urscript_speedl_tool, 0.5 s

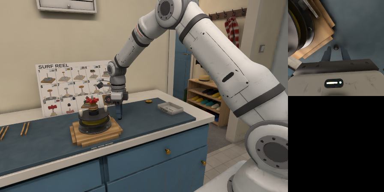R -123 340 746, 0 100 0, 5 0 100, 32. Camera 381, 0 31 95, 100 1 0

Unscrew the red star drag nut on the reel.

speedl(in_tool([0.035, -0.049, -0.192, 0.00, 0.00, 0.00]), a=5)
rq_move(114)
